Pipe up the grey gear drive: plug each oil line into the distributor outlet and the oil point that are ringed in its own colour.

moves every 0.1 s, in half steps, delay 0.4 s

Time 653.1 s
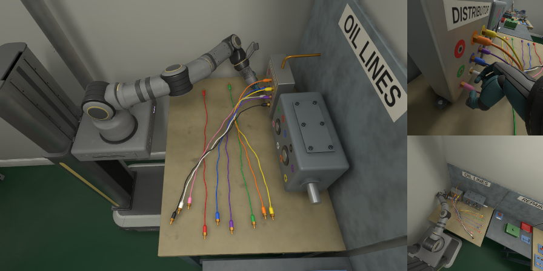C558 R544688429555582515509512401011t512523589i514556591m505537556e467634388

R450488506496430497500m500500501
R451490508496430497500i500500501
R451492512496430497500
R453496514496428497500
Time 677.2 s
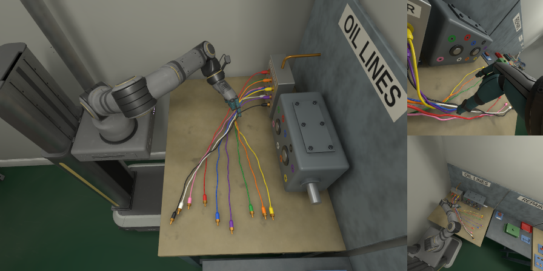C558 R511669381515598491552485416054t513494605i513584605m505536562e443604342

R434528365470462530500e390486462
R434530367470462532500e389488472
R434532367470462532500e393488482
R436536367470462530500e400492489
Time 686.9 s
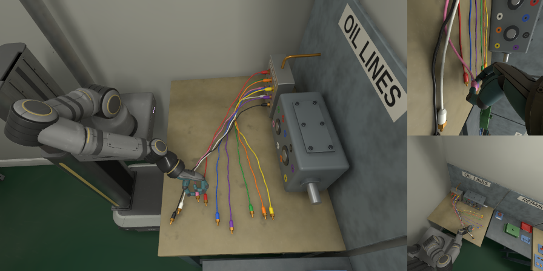C558 R482691315512575435597505524002t515529590i515550591m505536555e396597330

R587488612492438513500e581482536
R587492612492438513500e587482545
R587494612491438511500e590486553
R587496612493438511500e591490561
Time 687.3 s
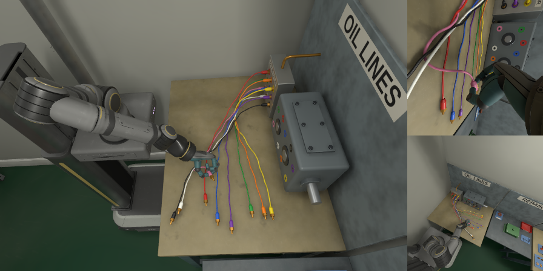C558 R493686329525574437586512549002t514529590i515550592m505537553e404592336

R587498612494438513500
R587502612492438513500
R589506611492438513500t501505498i500495497
R592510605492440513500t501504498e596524570
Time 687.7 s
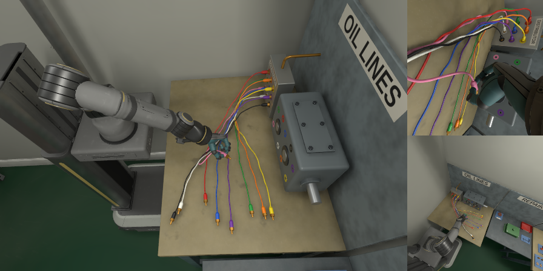C558 R506685347539573444565521573002t514529590i515550592m505537553e417589342

R593514597492440513500t501505498i501494497e595538560
R591520581491446511500t501507497i501493496e591550549
R583524562493452509500t501508496e581558534
R572526541495464507500t502509496i502492496
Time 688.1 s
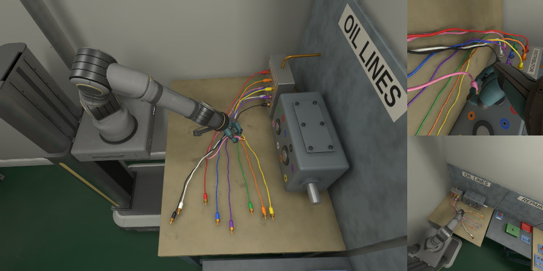C558 R520685364551574456536528589002t514529590i515550592m505537553e432589353

R558524525497476504500t502510495i502491495
R540518513
R523510505t501510495i501490494
Rt501509496i501491495
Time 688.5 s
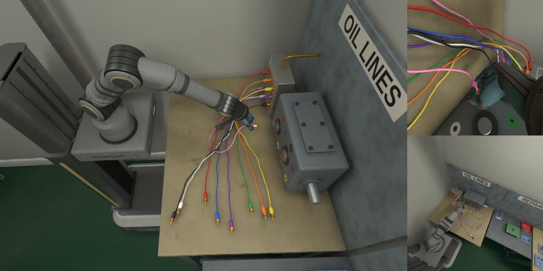C558 R536689379557576471504533594002t514529590i515550591m505537553e448598362

Rt501505498i501494497
Rt500504498i501495498
hold
hold
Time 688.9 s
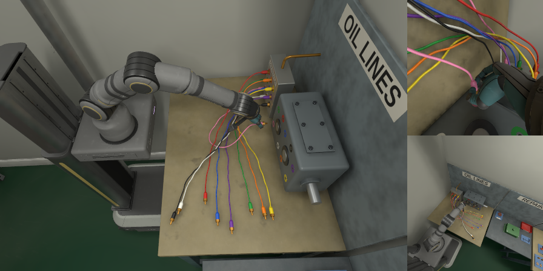C558 R542691381558577474496534594002t515529590i515550591m505537553e453602363

R506500499500500498500
R512500496
R518502496
R520502495500500498500
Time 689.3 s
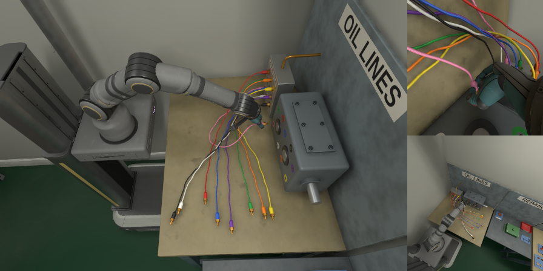C558 R542691381558577474496534594002t515529590i515550591m505537553e453602363

R520500497
R518498500
R516498500
R514500500
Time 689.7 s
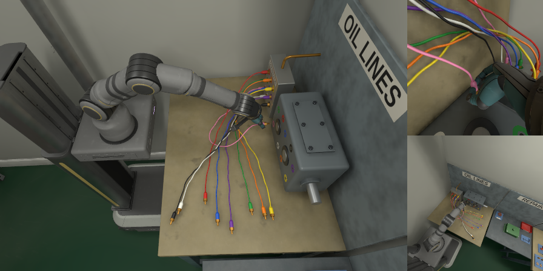C558 R544692381559576474496535594002t514529590i515550591m505537553e454604363

R514500500
R512500500
hold
Rt500505498
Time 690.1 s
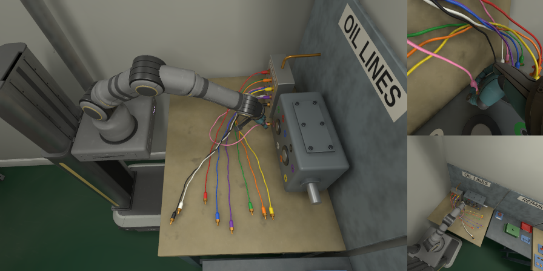C558 R546692381559576474497535594002t514529590i515550591m505537553e455605363

Rt500507498i501494497
Rt500508497i501493496
Rt500509496i501492496
Rt500510495i502491495
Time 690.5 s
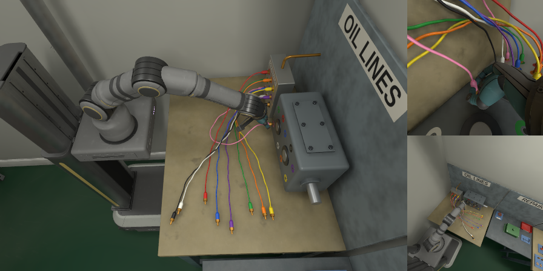C558 R548692381559576474497535594002t515529590i515550591m505537553e456606364

R504500499t501513493i503488493
R508498499t502518490i504484490
R514498498t502518489i504483489
R518498498
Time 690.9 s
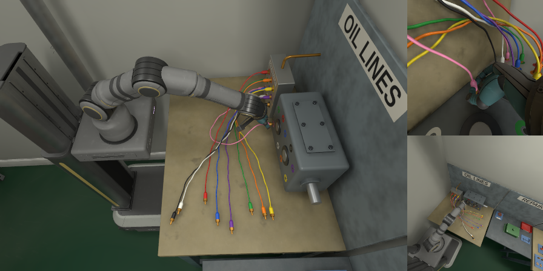C558 R548692381560576474497535594002t515529590i515550591m505537553e456606364

R522498495500500498500t501518489
R521498493
R523498493
R525496493
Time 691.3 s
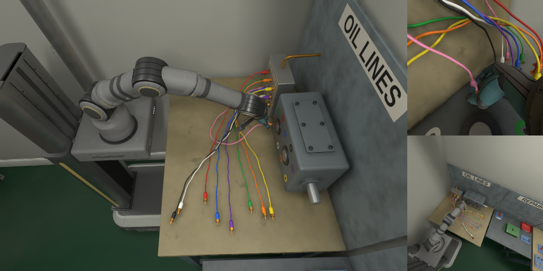C558 R549692381559576474496535594002t516529590i515550591m505537553e457607364

R526496495
R526494495
hold
hold
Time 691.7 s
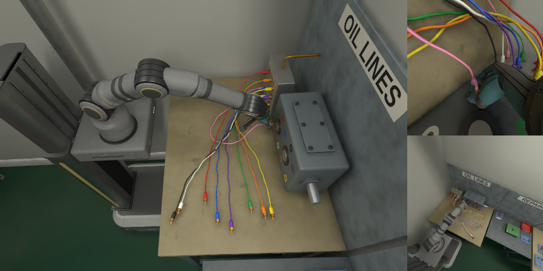C558 R550692381560576475496535594001t518531589i515550591m505537553e458609364

hold
hold
R512496496t499509496i501491496
R508498497t499500500i500499500
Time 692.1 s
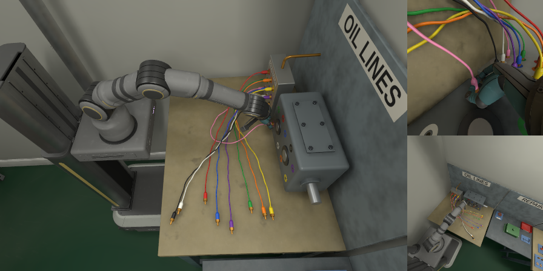C558 R552692381560576475496535594001t518530589i515550591m505537553e458610364

R502498500t500499500i500501500
R494500501t500498500i500501500
R480488505t500498500i500502500
R467474506502502500500t500497500i500502500
R446462507502514498500t498491501i499508500m500499503
R427458499503528496500t496485502i498513500m500500505
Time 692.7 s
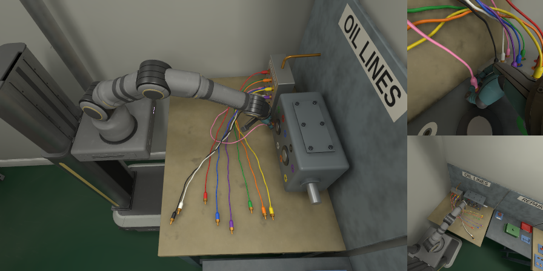C558 R552692381560576474496535594002t518529589i515551591m505537553e458609364

R408464476505544491500t496483503i498517502m500500505
R396472447507556489500t497483508i499518509m500500505
R391482422507564489500t498484511i499518513m500500504
R391488407507568489500t500485511i500512511m500500504
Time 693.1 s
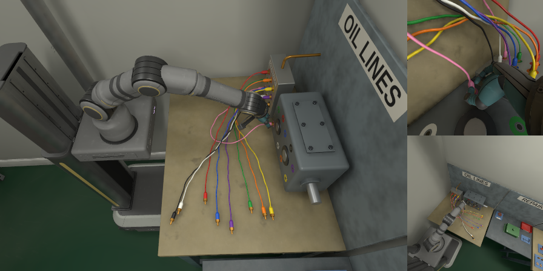C558 R548689381560575474498534594008t518525590i515554591m505537554e455605364

R394494401507570489500
R398496396504572487500t499496502i500502501
R399496394504572487500t499498500
R401496392504570487500t499499500e426476477
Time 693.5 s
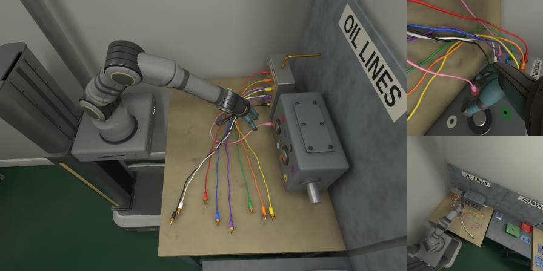C558 R534684375556573461524531592040t514505598i512578601m505537560e442592362

R403496392506570487500i500501500e432478487
R405496391506570487500e439480498
R407498391506572487500
R407498391506572487500
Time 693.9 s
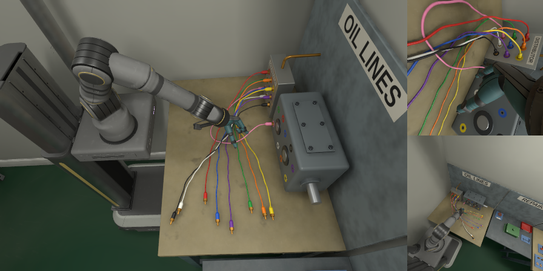C558 R517683360543572445558525577053t513495605i512584605m505537562e429586357

R411500389506570487500
R414502386506570485500
R418506384506570485500e480500488
R420510383506570487500e485506476
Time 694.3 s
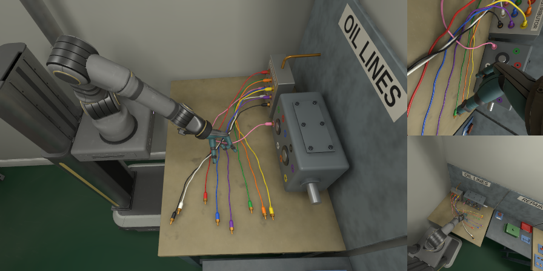C558 R500682341522572434587516547054t513494605i512585605m505537562e417582356

R419518390506570487500e488510467
R416524400505566489500e489514461
R423532419505558489500
R431538438503548492500
